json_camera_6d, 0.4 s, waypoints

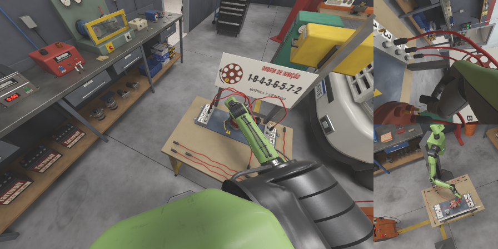R 302 -109 806, 57 12 81, -45 -78 43, 4, tips 17 33 124, 16 58 125, 7 45 62, -10 43 55. Base. Head -18 56. Camera 799, 0 -56 -83
{"arm": {"position": [0.302, -0.109, 0.806], "rotation": [-0.689, 0.609, 0.394, -0.446, -0.784, 0.432], "gripper": 0.004, "thumb": [0.017, 0.033, 0.124], "index": [0.016, 0.058, 0.125], "middle": [0.007, 0.045, 0.062], "ring": [-0.010, 0.043, 0.055]}, "base": [0.000, 0.000, 0.000], "head": [-0.315, 0.977]}

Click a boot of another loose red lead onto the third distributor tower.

{"arm": {"position": [0.330, -0.114, 0.817], "rotation": [-0.651, 0.634, 0.417, -0.422, -0.760, 0.495], "gripper": 0.000, "thumb": [0.017, 0.043, 0.121], "index": [0.018, 0.048, 0.122], "middle": [0.007, 0.045, 0.062], "ring": [-0.010, 0.043, 0.056]}, "base": [0.000, 0.000, 0.000], "head": [-0.315, 0.977]}
